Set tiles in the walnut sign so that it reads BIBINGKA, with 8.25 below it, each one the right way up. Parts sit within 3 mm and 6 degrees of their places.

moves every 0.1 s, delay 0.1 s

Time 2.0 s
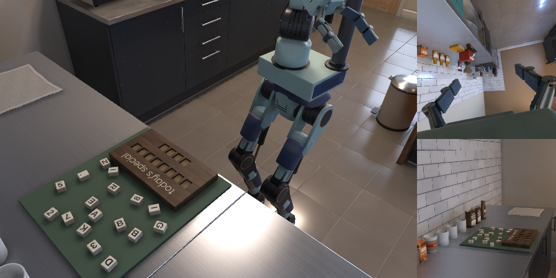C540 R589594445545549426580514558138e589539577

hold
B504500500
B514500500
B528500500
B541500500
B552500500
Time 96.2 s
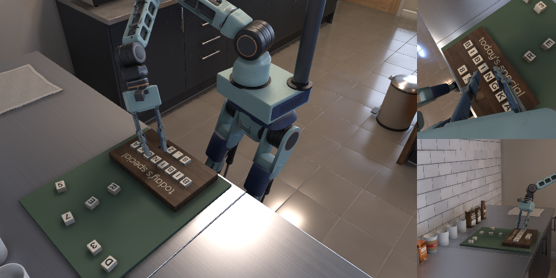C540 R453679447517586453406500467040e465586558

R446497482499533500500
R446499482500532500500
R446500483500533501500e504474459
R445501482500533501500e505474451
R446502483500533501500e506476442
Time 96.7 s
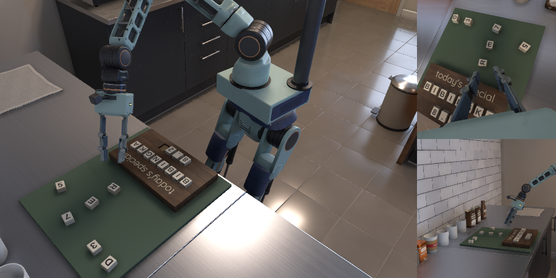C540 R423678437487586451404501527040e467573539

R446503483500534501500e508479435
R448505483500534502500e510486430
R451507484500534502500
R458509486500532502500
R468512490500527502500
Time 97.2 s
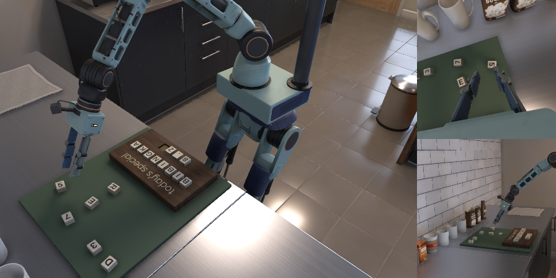C540 R396682428460586467438501578040e470569505

R479514493501519501500
R489515497501510501500
R496512500
hold
hold
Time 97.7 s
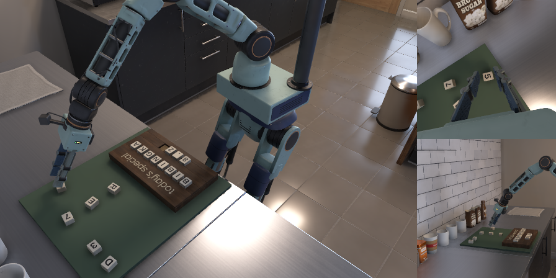C540 R390687426454585475453500588040e471574492

R501501500
hold
hold
hold
R500506500
R499511499
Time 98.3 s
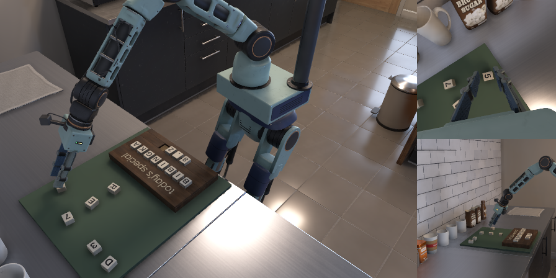C540 R390688426454585476453500588040e471574492

R499512499
R500510500
R500507501
R501505500500500500481
hold
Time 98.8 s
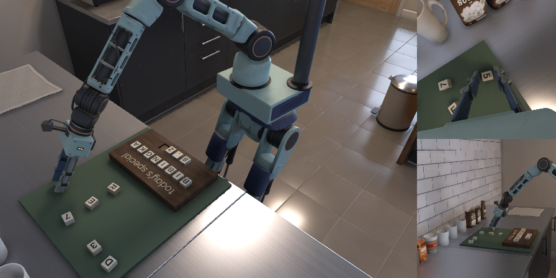C540 R390693426454585476453500588040e471576489

hold
hold
hold
hold
R500499500
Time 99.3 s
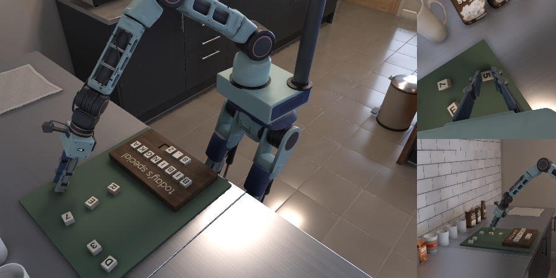C540 R390693426454585476453500588029e471576489

R500492500
R503484502500499500500
R514477507500491500500
R524475514500482499500
R534478520500474499500
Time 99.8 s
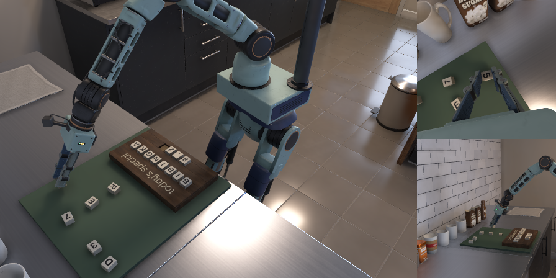C540 R395686428456585472445499583029e472569500

R540485522500470499500
R545489524500467499500e490503583
R547491525500466499500e489516587
R547492526499466499500
R548494526499465499500
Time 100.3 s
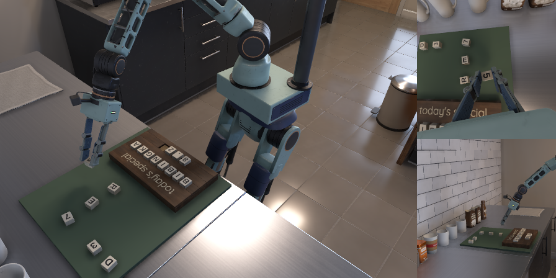C540 R417679441478586454409499541029e469570540

R548496526499465499500
R548498525499466499500
R548500525500465499500
R547501525500465500500e500536534
R544503524500465499500
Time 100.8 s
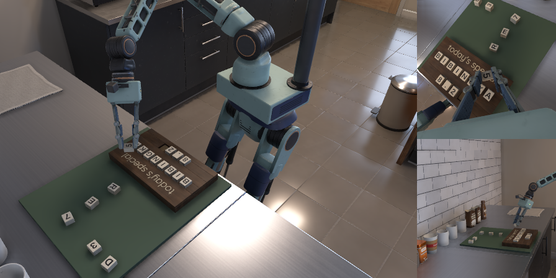C540 R443677456510586450403499478029e469588567

R542505523500466499500
R534507518500470499500
R525509514500475499500
R516511509500483499500
R508511504500492500500
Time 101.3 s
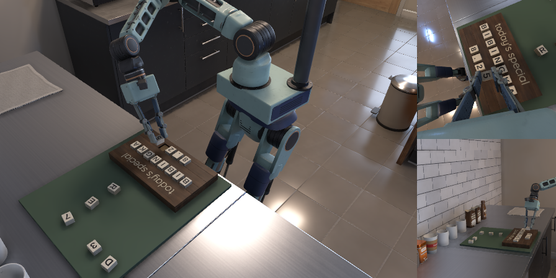C540 R461681466535585462428499431029e467599571

R504507501501497500500
hold
hold
hold
hold
hold
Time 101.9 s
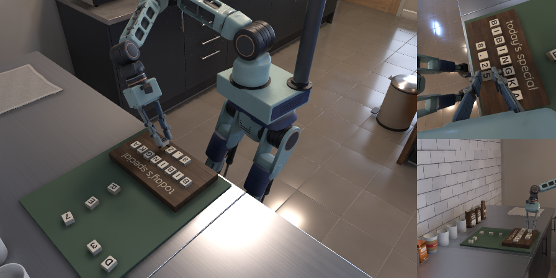C540 R463683466537586464431500427029e466600571

hold
R500505500
R500509500
R500509500
R500506500
R500505500e499506502
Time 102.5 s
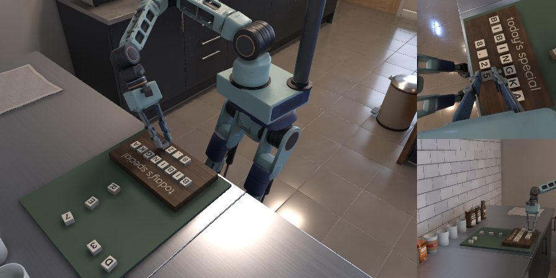C540 R463687466537586464431500427029e465601570

R500505500
R500505500
R500504500
R500502500
hold
hold
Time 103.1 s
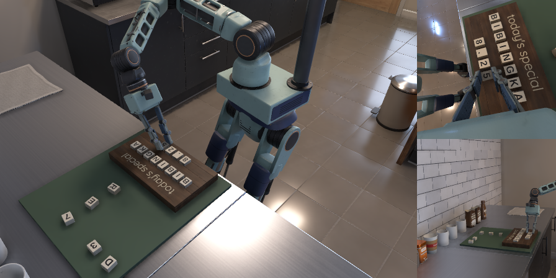C540 R463689466537586464431500427029e465603570

R500500500
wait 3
R500500500500500500510
R500500500500500500508
hold
hold
R500498500
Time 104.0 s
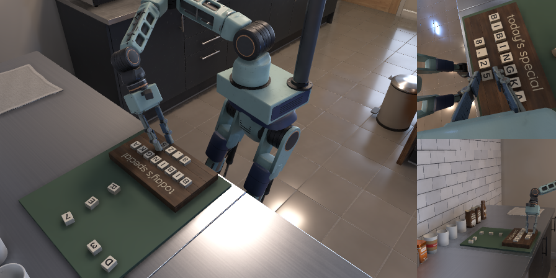C540 R463689466537586464431500428037e465603571

R500491500
R500481500499500500520
R499468501
R496457504500500500539
R492451508e512481505
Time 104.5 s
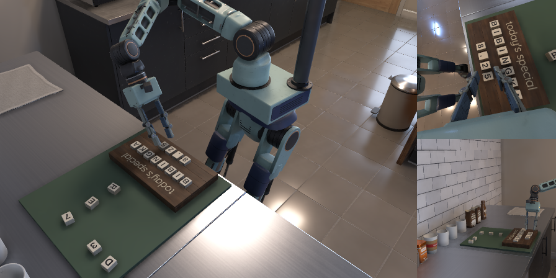C540 R462678467537586464431499428054e468596572

R489454511500500500529e511487506
R485464515
R485477515
R487488512
R491495509
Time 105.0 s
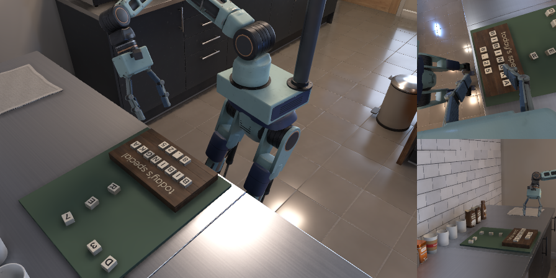C540 R455658474536586464431499428090e473592575

R496499504
hold
hold
hold
hold
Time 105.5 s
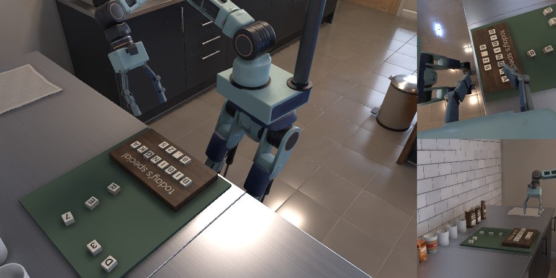C540 R454658475537586464431499428090e473592576

hold
hold
hold
hold
hold
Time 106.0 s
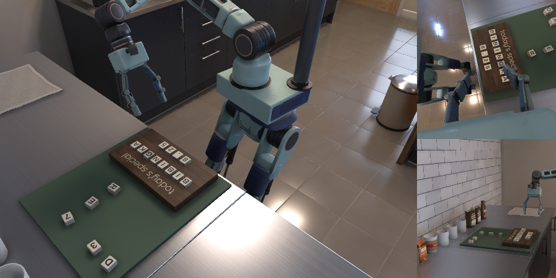C540 R454658475537586464431499428090e473592576

done
